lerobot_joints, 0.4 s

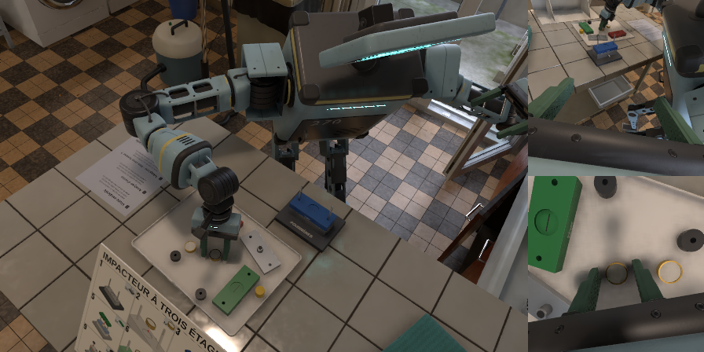R joints 116 81 -88 121 -105 81 58, 464 -424 25, 30 -9 -95, -30 -95 0, 44. L joints 61 64 19 123 -40 92 -25, 316 283 286, 5 -89 -45, -100 -4 -3, 110. Torso joints 389. Base. Camera 949 -439 950, -60 15 -78, 16 98 6
{"right_j1.pos": 116.4, "right_j2.pos": 81.5, "right_j3.pos": -87.6, "right_j4.pos": 121.1, "right_j5.pos": -105.3, "right_j6.pos": 80.9, "right_j7.pos": 58.3, "right_grip.pos": 40, "left_j1.pos": 60.5, "left_j2.pos": 64.0, "left_j3.pos": 19.4, "left_j4.pos": 122.7, "left_j5.pos": -40.1, "left_j6.pos": 91.7, "left_j7.pos": -25.1, "left_grip.pos": 100, "t1.pos": 389.1, "forward.pos": 0.0, "left.pos": 0.0, "turn_left.pos": 0.0}

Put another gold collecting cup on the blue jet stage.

{"right_j1.pos": 116.2, "right_j2.pos": 81.5, "right_j3.pos": -87.7, "right_j4.pos": 121.1, "right_j5.pos": -105.6, "right_j6.pos": 80.6, "right_j7.pos": 58.5, "right_grip.pos": 21, "left_j1.pos": 60.5, "left_j2.pos": 64.0, "left_j3.pos": 19.4, "left_j4.pos": 122.7, "left_j5.pos": -40.1, "left_j6.pos": 91.7, "left_j7.pos": -25.1, "left_grip.pos": 100, "t1.pos": 389.1, "forward.pos": 0.0, "left.pos": 0.2, "turn_left.pos": 0.0}
